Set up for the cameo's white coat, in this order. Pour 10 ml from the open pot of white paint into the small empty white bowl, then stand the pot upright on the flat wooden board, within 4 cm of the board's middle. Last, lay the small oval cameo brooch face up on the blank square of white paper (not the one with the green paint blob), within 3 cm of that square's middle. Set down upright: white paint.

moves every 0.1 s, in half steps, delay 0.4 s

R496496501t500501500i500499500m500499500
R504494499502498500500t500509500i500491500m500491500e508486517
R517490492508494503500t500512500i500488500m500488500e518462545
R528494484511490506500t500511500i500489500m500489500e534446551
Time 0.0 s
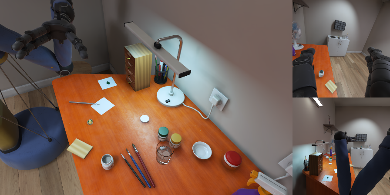C546 R432574369518507402403485481152t500408677i515590678m485590678e375665475

R537502477515486508500t500509499i500490499m500490499e538432560
R540520469521484511500t500507500i500489500m500489500e548430551
R539536465525480511500t500506500i500489500m500489500e556430536
R536550460526478514500t500506500i500489500m500489500e553424537
R529556462526478514500t500507500i500489500m500489500e555414538
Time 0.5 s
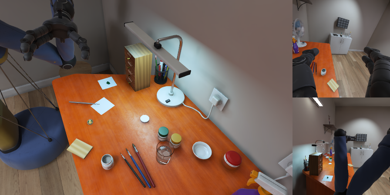C546 R437574366523514404405483475134t500421677i515577679m485577679e379658483

R525560465526478514500t500507500i500489500m500489500e557404538
R519562464527478512500t500508500i500489500m500489500e566390535
R517564464528478514500t500508500i500489500m500489500e579390515
R515566466528478514500t500509500i500490500m500490500e590408478
R515566466528478514500t500509500i500495500m500495500
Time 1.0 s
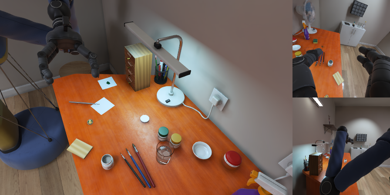C546 R447587356536538415413480455107t500431677i515561678m485561678e393638494

R513562465526480514500t500509500i500496500m500496500e592420444
R510556467525480511500t500509500e589394453
R508556471525480511500t500499500e586368459
R508556473525482511500t500506499i500492499m500492499e583358451
R510556471524482513500i500499500m500499500e580356432
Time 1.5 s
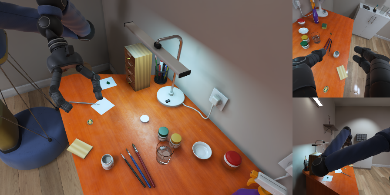C546 R453606347544562435427484434082t500444677i515548678m485548678e413613494

R508558469524480513500t500509499i500495499m500495499e577358409
R509564465525482511500t500502500i500503500m500503500e570360400
R509572463521484511500e558362397
R510568467515488508500e538386410
R510558471e523422432
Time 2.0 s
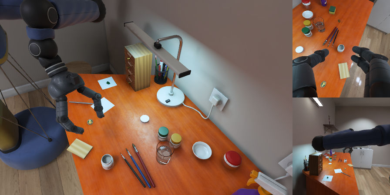C546 R456623338546578459441492420068t500452676i515543678m485543678e436580480

R507544479e512446457
R502532486e505474476
R499516492e504502488
R497504496e503516496
hold
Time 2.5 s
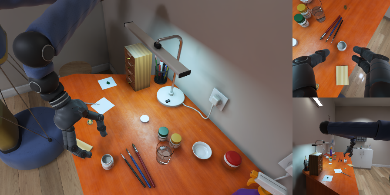C546 R459641330545586475450501413069t500453676i515545678m485545678e449546455

hold
R496496499500500500500
hold
R500500500
R506516497
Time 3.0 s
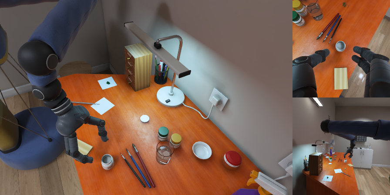C546 R460647328544586475450500413069t500453676i515545678m485545678e450542452

R515532496
R519540492
R517540494
R513536494t500505500i500497500m500497500
R513528496t500503500
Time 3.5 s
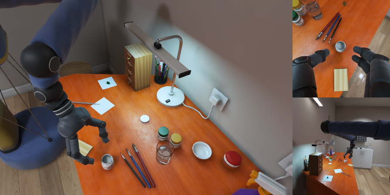C546 R461649327544586475450500413069t500453676i515545678m485545678e450544451

R511526495t500506500i500495500m500495500
R509524495t500501500i500499500m500499500
R509522493t500499500
R507520495
R502510498
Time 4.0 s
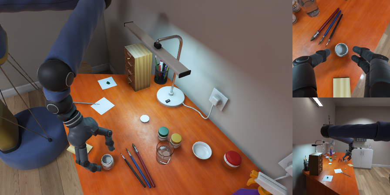C546 R466660326544586475450500413064t500456676i515543678m485543678e450554451

hold
hold
Rt500505500i500495500m500495500
hold
hold
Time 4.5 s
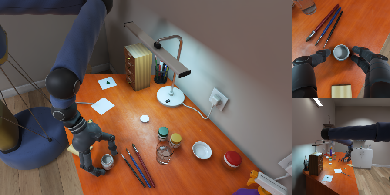C546 R468665324544586475450500413064t500456676i515542678m485542678e451559450

Rt500505500i500495500m500495500
Rt500505500i500495500m500495500
Rt500505500i500495500m500495500
Rt500505500i500495500m500495500
Rt500505500i500495500m500495500
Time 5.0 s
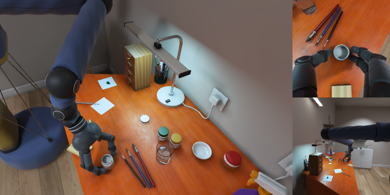C546 R468665324544586475450500413055t500461676i515538678m485538678e451559450

Rt500505500i500495500m500495500
Rt500501500i500499500m500495500
Rm500499500
Rt500507498i500495499m500496499
Rt500514496i500490498m500492498
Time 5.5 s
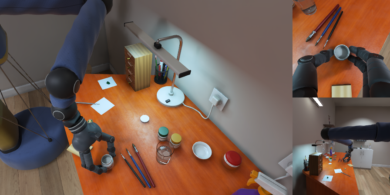C546 R468665324544586475450500413042t500467676i515531678m485531678e451559450

Rt500517495i500488497m500489497
hold
Rt500516495i500487496m500488496
hold
hold
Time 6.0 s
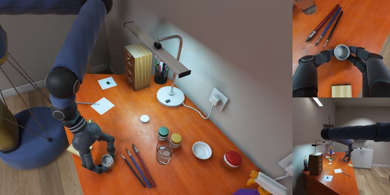C546 R468665324544586475450500413037t500470676i515530678m485529678e451559450

Ri500487497m500488497
hold
R496494501
R496492501
hold
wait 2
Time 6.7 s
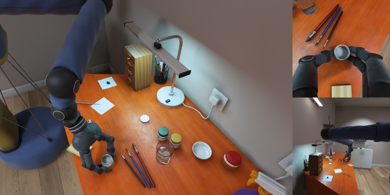C546 R468665324544586475450500413037t500470676i515530678m485529678e451559450

R500480500
R502462500502502500500
R508446503506508501500e503458496
R514436504508512501500e500448498
R524428505512518502500e498438498
R531424506518524502500
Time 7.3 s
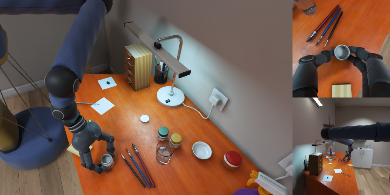C546 R468664324544586475450500413037t500470676i515530678m485529678e451558450

R545424510520526503500
R555430511520528505500
R567436515522530505500
R574444518522530503500
R578456519522528503500
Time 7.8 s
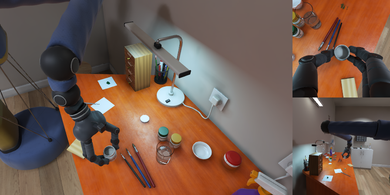C546 R474647326540589478438508422037t500470676i515530678m485529678e450542450

R582464519522528503500
R584474519522528501500e504466452
R584482519520528501500e505470446
R586488520520530501500
R586494522522530501500
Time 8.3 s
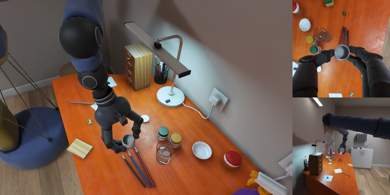C546 R492633330531594486419519444037t500470676i515530678m485529678e449527447

R586500522522528501500
R586506520522528503500
R584510519522530501500
R582514519522530501500
R580522519522530501500
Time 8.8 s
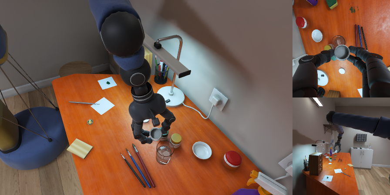C546 R516630335526597498407524473037t500470676i515530678m485529678e449518434

R580526519522530501500
R578532519522528499500
R574536518522528499500
R567536515520526501500
R557534514518524500500
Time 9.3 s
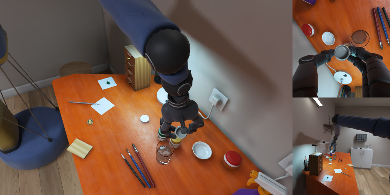C546 R540635340523597510403523505037t500470676i515530678m485529678e451518412

R545530510514520498500
R535526509512516498500
R523520507510514499500
R514514504508510499500
R503506504
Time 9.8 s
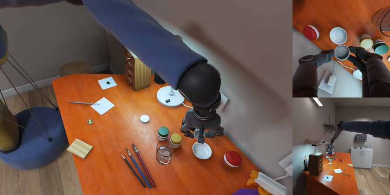C546 R560645345524594522407516533037t500470676i515530678m485529678e452530388

hold
R495498505500500498500
hold
hold
R494496501
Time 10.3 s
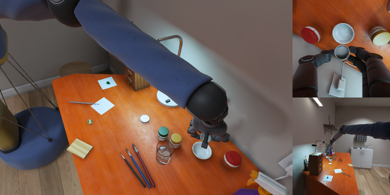C546 R567651346527593526411513544037t500470676i515530678m485529678e451539378

hold
hold
hold
hold
hold
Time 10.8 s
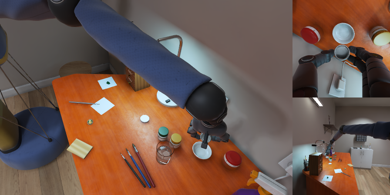C546 R568651346528592526411514544037t500470676i515530678m485529678e451539378

hold
hold
hold
hold
hold
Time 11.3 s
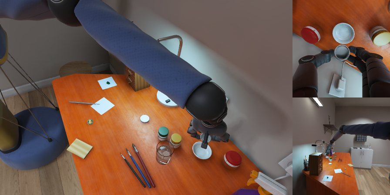C546 R568651346528592526411514544037t500470676i515530678m485529678e451539378

R501506504502504498500
R508514503504508497500
R510518501506508497500
R510516501507508495500e495558465
R502512500513504490500e495554465
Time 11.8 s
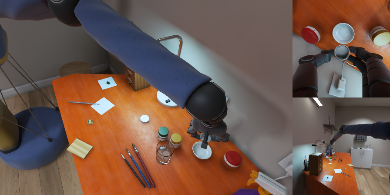C546 R568651346528592526411514544037t500470676i515530678m485529678e451539378

R494510501520500485500e491556458
R488506496524500483500
R490500499524500483500
R490500499522500483500
R492500499520500485500
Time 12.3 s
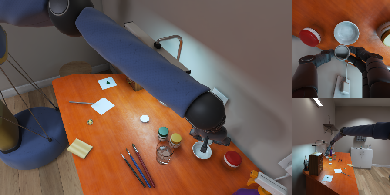C546 R571655346533589531415515550037t500470676i515530678m485529678e451545375

R492498499520500487500
R492498499518500486500e482570451
R492498499516500488500e487568462
R489500505513498492500e486560466
Re486550470
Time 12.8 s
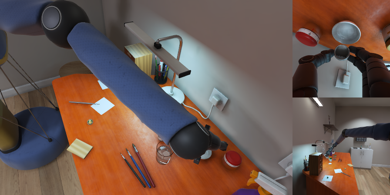C546 R571657345546575547417517554037t500470676i515530678m485529678e448550366

hold
hold
hold
hold
hold
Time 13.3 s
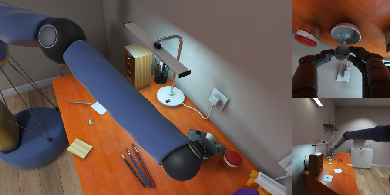C546 R570657344552565556419517556037t500470676i515530678m485529678e446558360

hold
R494494503
hold
hold
hold
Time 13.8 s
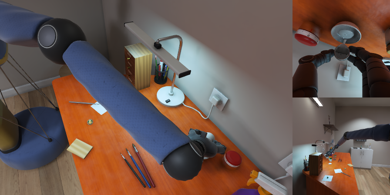C546 R570657344552565556419517556037t500470676i515530678m485529678e446558360

hold
hold
hold
hold
hold
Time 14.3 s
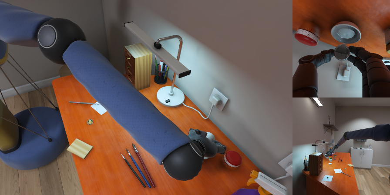C546 R570657344552565556419517556037t500470676i515530678m485529678e446558360

hold
hold
hold
hold
hold
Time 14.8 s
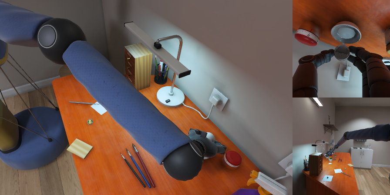C546 R570657344552565556419517556037t500470676i515530678m485529678e446558360

R495496505491500505500
R497494508484500512500e507516525
R500492514478500515500e511510536
R500494512473500519500e512506534
R498488512471500518500e508502527
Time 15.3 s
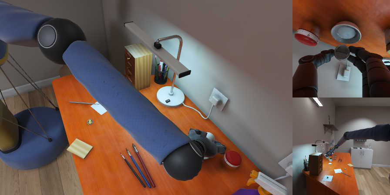C546 R570657344552565556419517556037t500470676i515530678m485529678e446558360

R497492508471502520500
R501482510471502520500
R495482507471498518500
R475464505474490511500
R451448504479482503500e512450576
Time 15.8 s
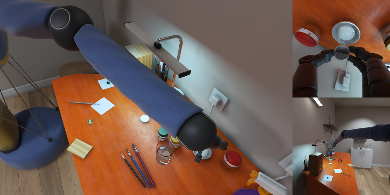C546 R570657345541581542416516552037t500470676i515530678m485529678e450553372

R429436503480476499500e510436594
R415436499478474497500e504424589
R408442496478472499500e493416580
R400450495478470499500e488422573
R398460494478470501500e482430572
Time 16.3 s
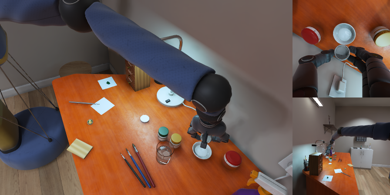C546 R567650346529593523411517543037t500470676i515530678m485529678e454544389

R396466496476470501500e486454577
R393470498478470501500e489482583
R393476498478470501500e491502584
R392482495478470499500e491512580
R390488495478470499500e490516577
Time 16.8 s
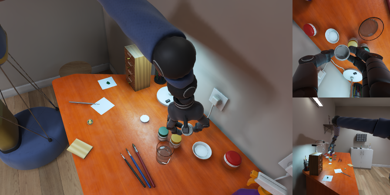C546 R542636344527595512404526515036t500470676i515530678m485529678e451519415

R390490495478470501500
R390494495478470501500
R390498495478470499500
R390504495478470499500
R390508495480472499500
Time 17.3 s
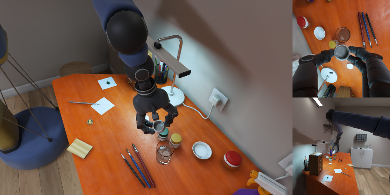C546 R514630343528596500406528482036t500470676i515530678m485529678e447516440

R390512495480472499500e495530534
R392518495478470499500e496530528
R394522496478470499500e501540520
R396528496478472499500e505546511
R398536494480472499500e510546499
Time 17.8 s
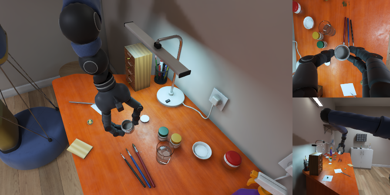C546 R486630342532594488415522452036t500470676i515530678m485529678e444522457

R402544495480472499500e514548488
R408550496480472497500e517544476
R422554498482476500500e516512458
R434554495488482500500e517498450
R452550498494490499500e515518462
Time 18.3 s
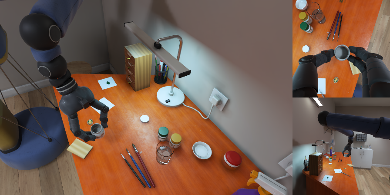C546 R458638341538590479432511427036t500470676i515530678m485529678e445531462

R466546499496496499500
R476536501
R484524502
R490510501
hold
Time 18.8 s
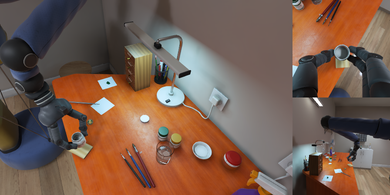C546 R439651339543586474447501415036t500470676i515530678m485529678e449535451

hold
R498496500
hold
hold
hold
